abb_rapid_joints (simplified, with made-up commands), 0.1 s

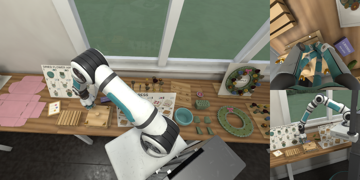R joints -23 53 95 0 32 137, 567 222 78, 0 -1 -100, -39 -92 1, 16, tips 0 -16 147, 12 -13 149, 16 -4 144, 12 8 140, -2 2 138. Torso joints 807. Base. Camera 3 153 942, 49 -30 -82, -52 -86 0
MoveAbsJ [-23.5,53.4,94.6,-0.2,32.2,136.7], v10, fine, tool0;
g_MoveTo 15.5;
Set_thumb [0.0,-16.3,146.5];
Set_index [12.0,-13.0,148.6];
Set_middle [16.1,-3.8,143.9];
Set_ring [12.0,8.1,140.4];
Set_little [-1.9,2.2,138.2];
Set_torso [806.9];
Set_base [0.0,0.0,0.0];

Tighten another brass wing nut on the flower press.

MoveAbsJ [-23.0,53.6,94.2,0.2,32.1,134.3], v30, fine, tool0;
g_MoveTo 18.6;
Set_thumb [0.0,-17.5,146.1];
Set_index [16.0,-8.0,146.6];
Set_middle [13.1,13.2,146.9];
Set_ring [-8.0,16.1,146.4];
Set_little [-18.9,-5.8,147.2];
Set_base [0.0,-0.1,0.0];
